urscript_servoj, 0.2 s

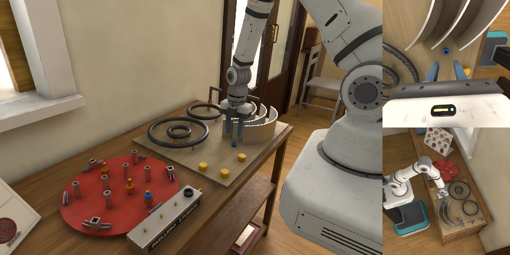R joints 25 43 122 2 16 60, 453 -182 87, -1 1 -100, -100 -6 0, 37. Torso joints 576. Base. Camera 96 593 535, 52 -72 -46, -81 -59 0
servoj([0.4387, 0.7420, 2.1248, 0.0284, 0.2849, 1.0476])
rq_move(169)
set_torso([0.576])
set_base([0.000, 0.000, 0.0000])

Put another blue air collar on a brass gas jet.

servoj([0.4686, 0.7809, 2.0961, 0.0028, 0.2731, 1.0421])
set_base([0.000, 0.000, -0.0001])
